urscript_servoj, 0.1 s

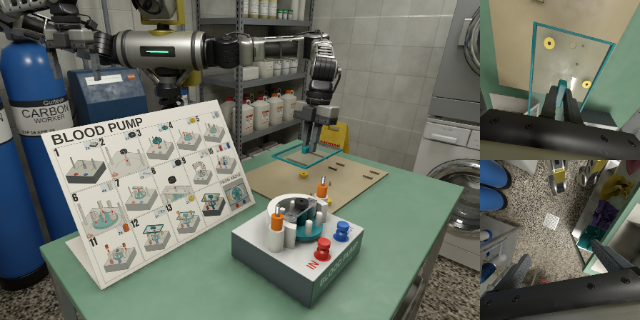R joints 122 52 -90 128 -59 97 -102, 295 -171 314, 0 0 -100, 0 100 0, 110. L joints 73 105 -81 109 96 -75 -34, 306 494 140, 11 -9 -99, 62 79 0, 13. Torso joints 477. Base. Camera 1110 396 440, -91 -11 -40, -12 99 1
servoj([2.1240, 0.9131, -1.5683, 2.2358, -1.0331, 1.7014, -1.7815]) # right
rq_move(0) # right
servoj([1.2711, 1.8261, -1.4153, 1.9050, 1.6774, -1.3016, -0.6017]) # left
rq_move(224) # left
set_torso([0.477])
set_base([0.000, 0.000, 0.0000])

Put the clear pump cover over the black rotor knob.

servoj([1.2849, 1.6713, -1.3281, 1.7908, 1.6606, -1.4013, -0.5441]) # left
rq_move(255) # left
set_base([0.000, 0.000, 0.0001])
